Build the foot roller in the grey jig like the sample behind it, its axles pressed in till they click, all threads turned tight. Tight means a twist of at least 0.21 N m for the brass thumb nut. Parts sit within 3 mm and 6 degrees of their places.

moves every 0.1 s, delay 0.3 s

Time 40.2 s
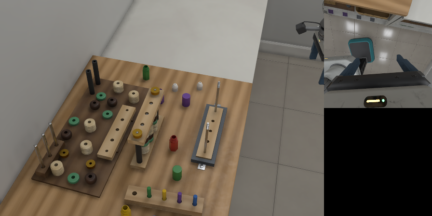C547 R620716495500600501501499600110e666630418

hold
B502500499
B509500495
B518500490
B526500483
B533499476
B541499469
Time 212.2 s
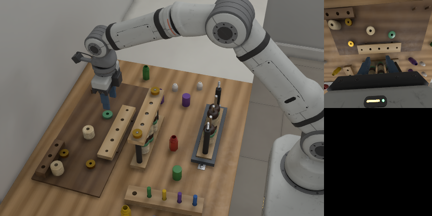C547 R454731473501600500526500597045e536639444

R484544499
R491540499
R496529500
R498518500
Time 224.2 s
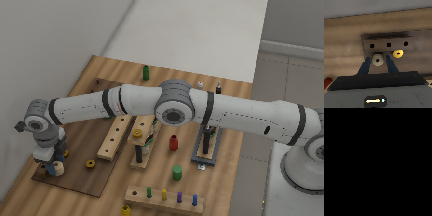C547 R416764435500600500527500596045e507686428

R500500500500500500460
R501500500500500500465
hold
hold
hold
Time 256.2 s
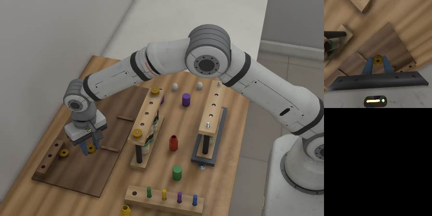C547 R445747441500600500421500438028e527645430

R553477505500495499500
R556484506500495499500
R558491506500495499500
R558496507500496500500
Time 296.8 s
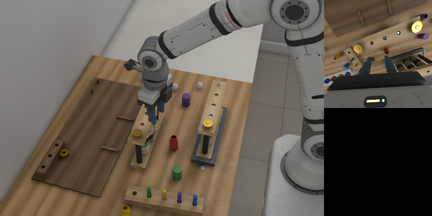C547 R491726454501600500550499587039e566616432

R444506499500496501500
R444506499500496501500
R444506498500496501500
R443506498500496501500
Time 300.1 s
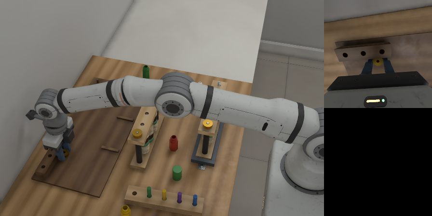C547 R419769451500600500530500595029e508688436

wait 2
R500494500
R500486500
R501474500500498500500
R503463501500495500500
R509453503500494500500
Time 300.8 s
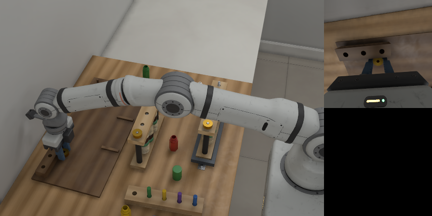C547 R419768451500600500530500595028e508687436

R516450505500493500500
R524452508500490500500
R531458510500488500500
R538465512500485500500
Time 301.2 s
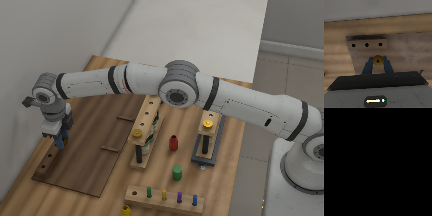C547 R421752452500600500523500597028e510678436

R544472514500483500500
R548480516500483499500
R550486517500484499500
R552491518500484499500
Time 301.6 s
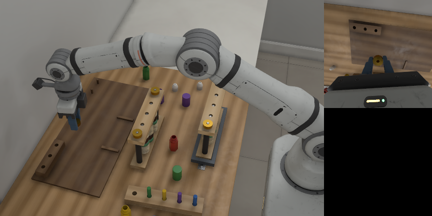C547 R435736456499600500504500600028e521655438

R553493518500485500500
R553494518500485500500
R552494517500485500500
R552494517500485499500
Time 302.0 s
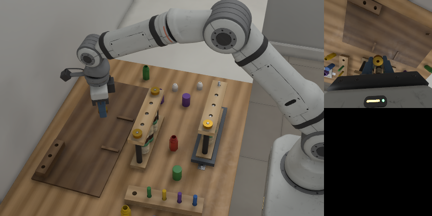C547 R456731464500600500480500598028e536637440

R552494517501486499500
R552494518501485500500
R552494518500485500500
R552494518500485499500
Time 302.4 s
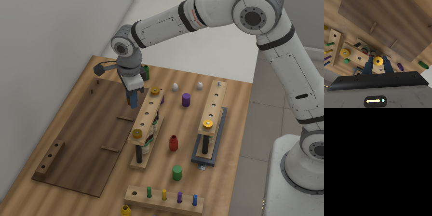C547 R477728471500600500460500591028e551625441

R551494518500486499500
R551494517500485500500
R552494517500485500500
R552494517500485500500
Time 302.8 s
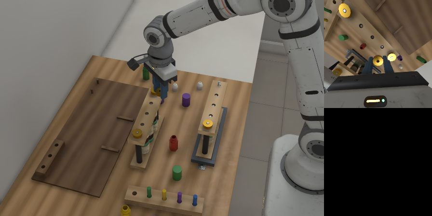C547 R499726479500600500441500581028e566617441

R551495517500485499500
R550499516500486499500
R548504514501487499500
R543508510501492500500
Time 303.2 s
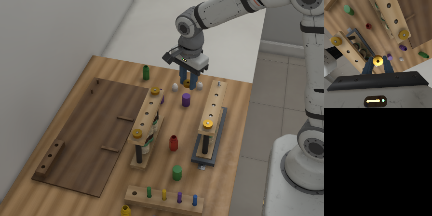C547 R521724486499600499425500566028e580612439

R537511507
R526511504
R516508502500497499500
R507504501500482499500
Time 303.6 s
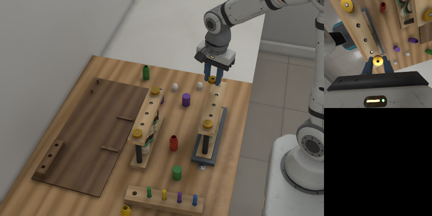C547 R540726492499600500416499554028e589610437

R502501501500466500500
R500500500500458501500
R500499500500457501500
R500499500500456500500
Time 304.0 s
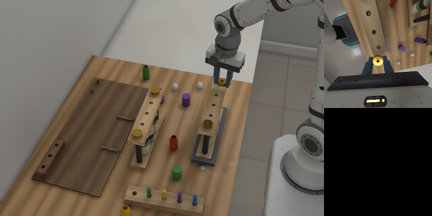C547 R546729493500600500408500539028e591609437

R500500500500459500500
R500500500500474500500
R500500500500490500500
hold
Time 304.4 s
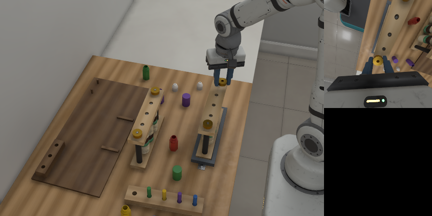C547 R546729493500600500403500477028e591609437

hold
R499500505
R497501510
R496502512
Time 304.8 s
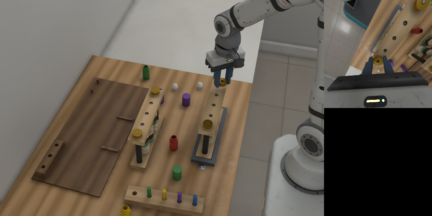C547 R546729493500600500407500462028e591610438

R497502511
R498502507
R499503503
R500504500
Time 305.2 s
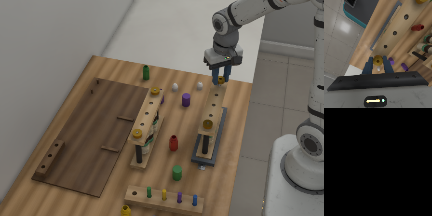C547 R545730496500600500407500463028e589610440

R500504499
R500504500
R500504500
R500503500
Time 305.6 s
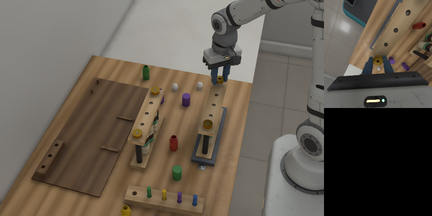C547 R545731498500600500407500463028e588611442

hold
hold
hold
R500502500
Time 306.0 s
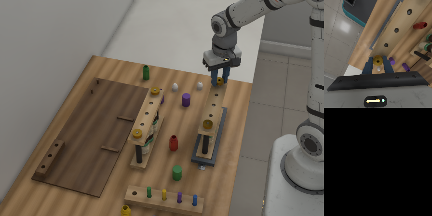C547 R545733498500600500407500463028e587611443

R500505500500503500500
R500504500500522500500
R500502500500544500500
R500502500500555500500
R500502500500557500500
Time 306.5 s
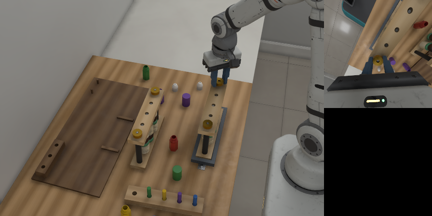C547 R545733498500600500406500467028e587611444

R500502500500558500500
R500502500500558499500
R500502500499558499500
R500502500499558500500
